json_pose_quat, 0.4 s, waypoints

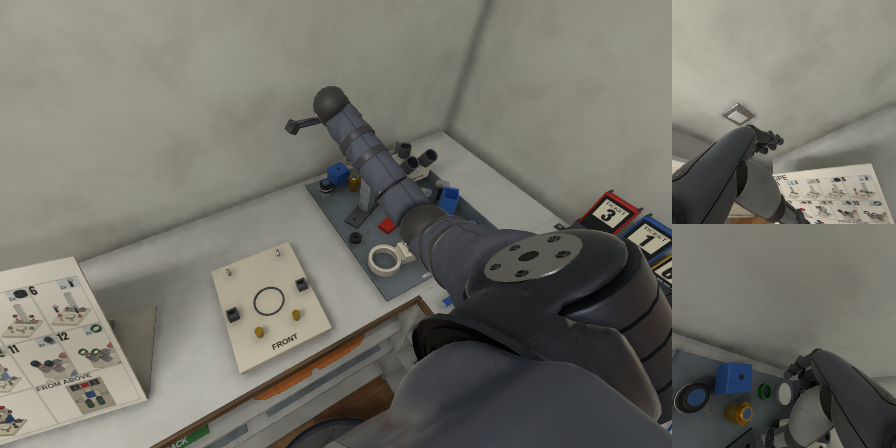R 600 -516 136, -22 -26 -94, 78 -62 -1, 47, tips 15 4 124, 15 89 126, 6 44 74, -10 40 66, -22 39 60. L 550 200 443, 0 0 -100, -100 0 0, 96, tips 15 12 123, 21 -106 124, 4 -106 125, -13 -107 122, -28 -104 102. Base. Head -40 50. Camera 109 -49 644, 49 -41 -77, -64 -76 0
{"right": {"position": [0.600, -0.516, 0.136], "rotation": [0.072, 0.887, 0.428, -0.159], "gripper": 0.047, "thumb": [0.015, 0.004, 0.124], "index": [0.015, 0.089, 0.126], "middle": [0.006, 0.044, 0.074], "ring": [-0.010, 0.040, 0.066], "little": [-0.022, 0.039, 0.060]}, "left": {"position": [0.550, 0.200, 0.443], "rotation": [0.000, 0.707, -0.707, 0.000], "gripper": 0.096, "thumb": [0.015, 0.012, 0.123], "index": [0.021, -0.106, 0.124], "middle": [0.004, -0.106, 0.125], "ring": [-0.013, -0.107, 0.122], "little": [-0.028, -0.104, 0.102]}, "base": [0.000, 0.000, 0.000], "head": [-0.701, 0.880]}

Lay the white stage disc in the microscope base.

{"right": {"position": [0.592, -0.620, 0.145], "rotation": [0.075, 0.886, 0.430, -0.158], "thumb": [0.015, 0.005, 0.124], "little": [-0.021, 0.039, 0.060]}, "head": [-0.700, 0.877]}
